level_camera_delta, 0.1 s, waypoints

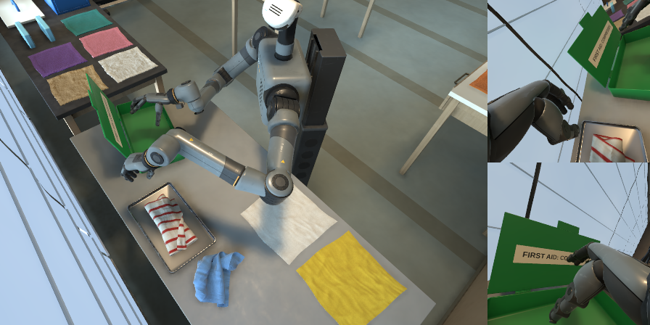R -387 918 931, -52 80 -30, -85 -47 22, 96, tips 17 -11 123, 28 100 125, 6 105 125, -18 105 121. L -329 883 613, -9 100 2, 97 9 -23, 31, tips 17 -23 123, 26 -70 124, 6 -71 125, -15 -72 121. Base. Camera 1106, 2 80 60, 100 -3 0

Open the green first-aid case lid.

R513519492519484489499t500500500i501504498m500501500r500500500 L537507492499491497502t500501500i500499500m500500499r500499500 B500500500
